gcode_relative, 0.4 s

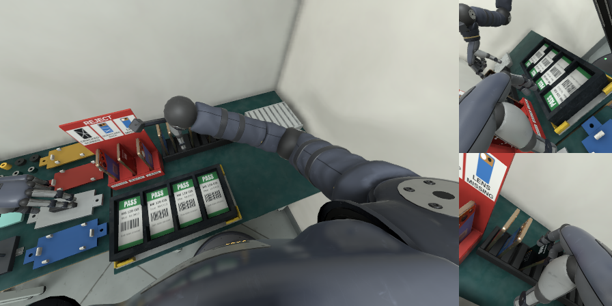R 514 39 201, 0 6 -100, 100 8 0, 63, tips 15 -6 125, 15 99 125, 6 44 74, -10 40 66, -21 39 59. L 366 400 211, 1 -18 -98, 12 98 -17, 90, tips 15 6 124, 24 -100 125, 6 -99 125, -10 -40 66, -22 -39 60. Base. Camera 115 -19 674, 50 -15 -85, -29 -96 0

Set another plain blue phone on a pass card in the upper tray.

T1 G91 G1 X59.4 Y-73.7 Z-2.8 A0.1 B0.0 C-0.9 S62.4
